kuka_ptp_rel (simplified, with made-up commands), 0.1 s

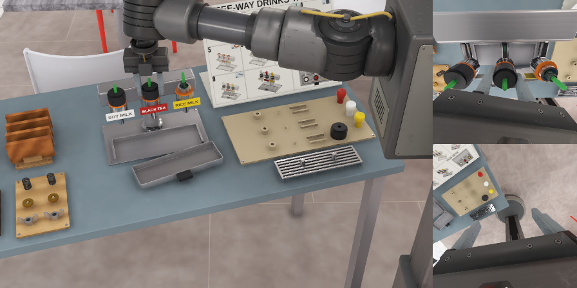R joints 145 -7 -133 103 -29 44 -158, 456 -7 448, 0 0 -100, 0 -100 0, 110. L joints 98 74 -118 74 -71 8 -89, 419 669 188, 0 0 -100, 1 -100 0, 44. Torso joints 864. Base. Camera -840 465 1131, 74 2 -67, 0 -100 -3

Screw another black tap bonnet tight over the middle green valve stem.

L: PTP_REL {A1 0.12, A2 -0.02, A3 -0.19, A4 -0.01, A5 0.05, A6 0.09, A7 -2.57}
L: GRIP(34.5)
